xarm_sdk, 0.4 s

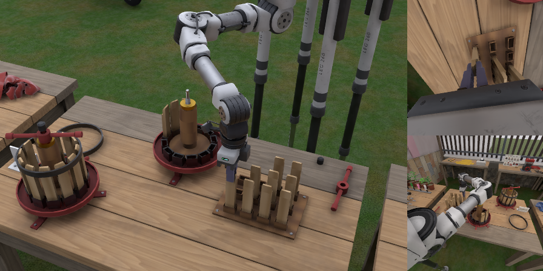R 714 340 154, 0 0 -100, -87 -49 0, 8. Base. Camera 1329 1016 1016, -48 -62 -62, -79 61 -1
arm.set_servo_cartesian([714.4, 340.3, 154.3, -179.9, 0.0, -60.8])
arm.set_gripper_position(61)
base.move(0.0, 0.0, 0.0)

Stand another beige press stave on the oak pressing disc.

arm.set_servo_cartesian([714.2, 335.0, 211.3, -179.9, -0.1, -58.5])
arm.set_gripper_position(0)
base.move(0.1, 0.1, 0.0)
